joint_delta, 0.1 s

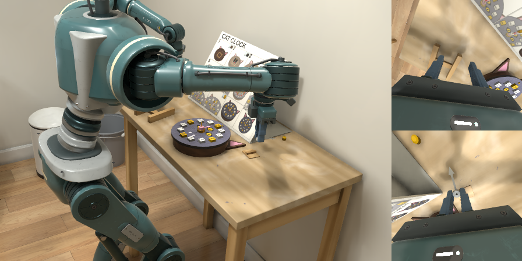R joints 94 37 -112 96 -89 70 -103, 477 -174 835, 1 1 -100, -33 -94 -1, 17. L joints 104 55 -116 124 -91 73 -88, 367 214 878, -1 0 -100, 42 -91 0, 60. Torso joints 359. Base. Camera -382 -1105 1519, 48 74 -47, 85 -53 4

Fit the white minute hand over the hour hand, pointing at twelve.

R521476512593490518551492
